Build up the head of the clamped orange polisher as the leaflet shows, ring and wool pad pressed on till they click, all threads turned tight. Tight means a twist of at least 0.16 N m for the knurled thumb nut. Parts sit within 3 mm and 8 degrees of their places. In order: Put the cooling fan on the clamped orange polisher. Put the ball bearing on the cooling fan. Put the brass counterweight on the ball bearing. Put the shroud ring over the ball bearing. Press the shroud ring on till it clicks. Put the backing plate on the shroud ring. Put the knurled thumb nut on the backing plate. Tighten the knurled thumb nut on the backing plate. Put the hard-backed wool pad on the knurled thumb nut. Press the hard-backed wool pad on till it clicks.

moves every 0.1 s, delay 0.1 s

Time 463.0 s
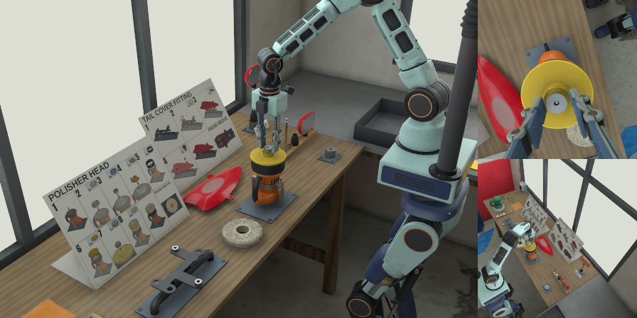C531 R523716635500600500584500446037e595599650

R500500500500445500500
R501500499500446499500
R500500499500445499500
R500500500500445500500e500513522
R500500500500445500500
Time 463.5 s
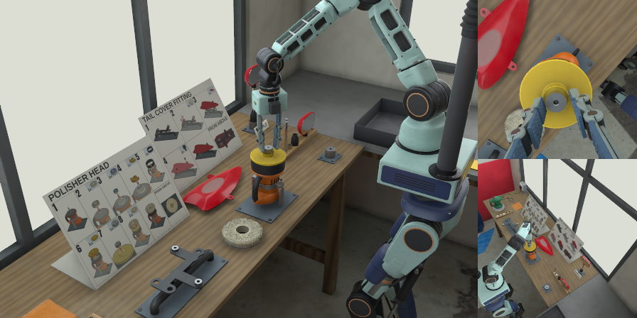C531 R523716635500600500584500554037e596605662

R500501500500446500500
R499501500500445499500
R500500500500445499500
R500500500500446500500
R500501500500446500500
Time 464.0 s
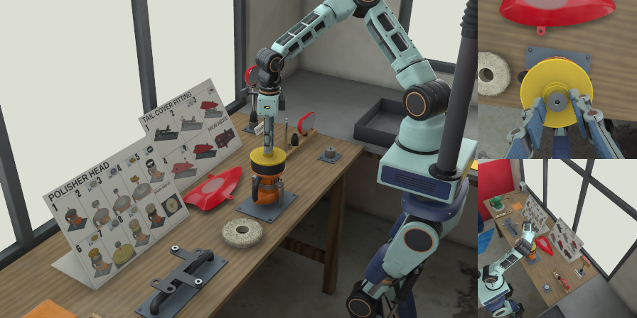C531 R523716635499600500497500600037e595613673

R500501500500445499500e497521520
R499500500500446499500
R500500500500446500500
R500500499500446500500
R500500499500446499500
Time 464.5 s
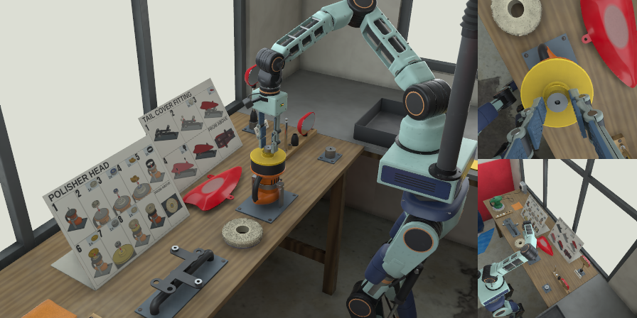C531 R523716635499600500419499558037e595621681

R499501500500445499500e496522513
R500501500500446499500
R500500500500446500500
R500500499500445500500e497519510
R500500500501445499500
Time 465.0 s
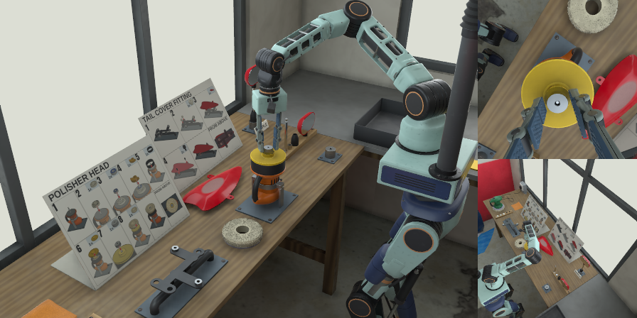C531 R523716635499600500408499460037e593631687

R500499500501446499500
R500499499500445499500e497518507
R500500499500449499500
R499501500500468500500
hold
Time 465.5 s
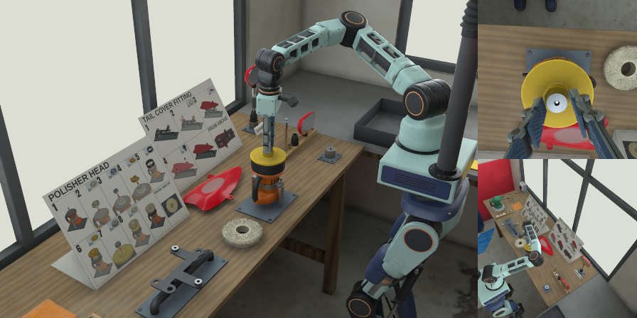C531 R523716635500600500481500402037e591641691

hold
R500499500500500500486
hold
hold
R500500499
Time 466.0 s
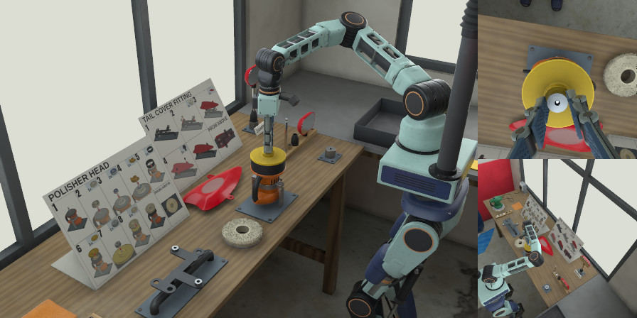C531 R523716635500600500485500401029e591641691

R500500499500504500500
R500500499500523500500
R500500499500543500500e502489496
R500500499500553501500
R500500499500555501500
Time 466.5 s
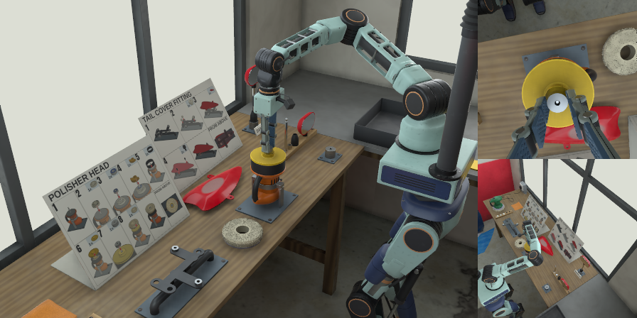C531 R523716635500600500445500417029e591638690

R500500499500556501500
R500500500500554501500e503485493
R500500500500554501500
R500500501499554501500
R501500501499554501500
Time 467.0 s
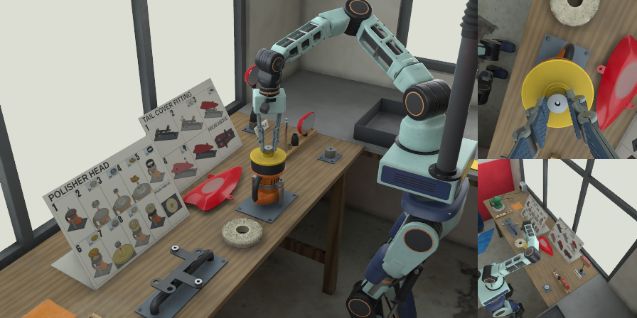C531 R523716635500600500400500505027e593629685

R501500501500554501500
R501500501500556500500
R502500501500555500500
R502500501501554500500e501482485
R502500500501555500500
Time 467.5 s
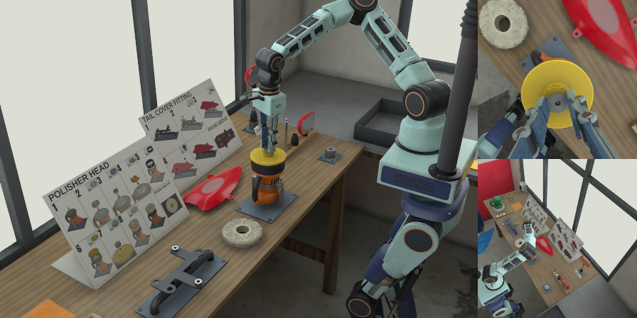C531 R522716635499600499453500588027e595618678

R502500500500555500500
R502500500500555500500
R502500500500555500500
R502500500500554500500
R502500500500554500500
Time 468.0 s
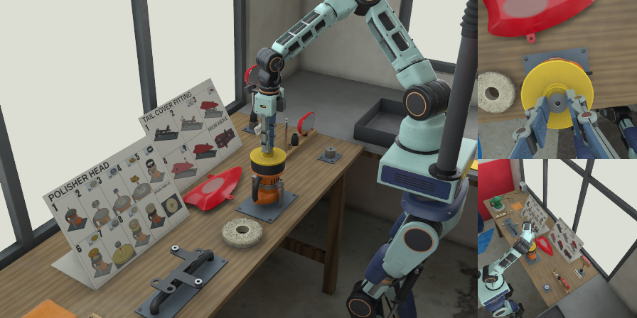C531 R522716635499600500551501586027e596609669

R502500499500555500500
R502500499500555500500
R502500499500555500500
R502500499500555500500e500492483
R502500499500555500500
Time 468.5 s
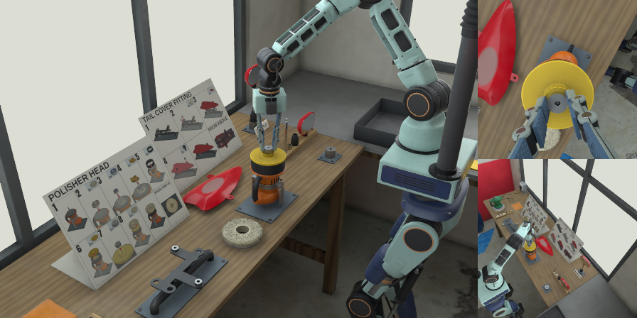C531 R523716635499600500600501500027e596602657

R501500499500554500500
R501499499500551500500
R501499499500532500500
hold
hold
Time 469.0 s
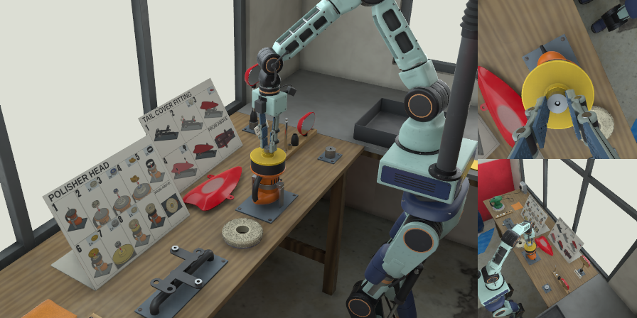C531 R523716635500600500570500429027e596599649

hold
R501499500500500500510
hold
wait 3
R500500500
R499501500500487500500
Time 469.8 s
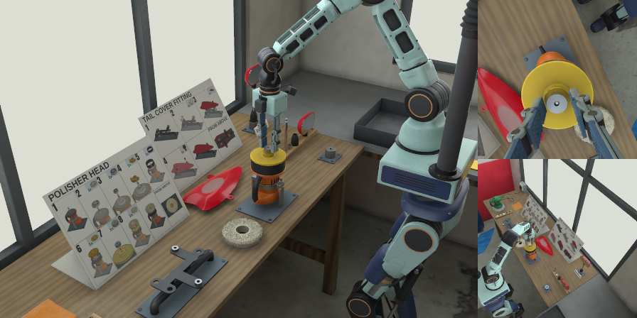C531 R523716635500600500570500429037e596598649

R500501500500466500500
R500500500500451500500
R500500500500445499500
R499500500500445499500
R500501500500446500500e500511522
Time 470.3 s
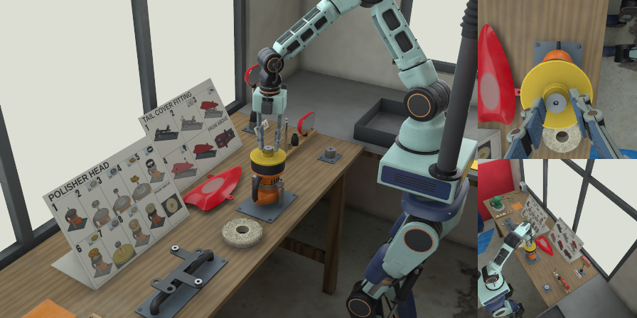C531 R523716635500600500599500485037e596601655

R500500500500446500500
R500500500500446500500
R499500500500444499500
R500501500500445499500
R500501500500446500500
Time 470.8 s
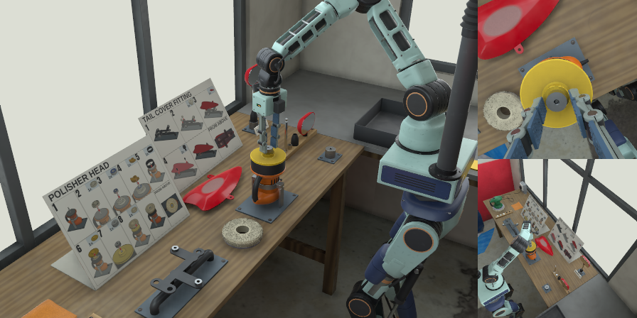C531 R523716635500600500564500577037e596607666

R501500500500445500500e500518521
R500500500500445499500
R499501500500446499500
R499501499500445499500
R500500500500445500500
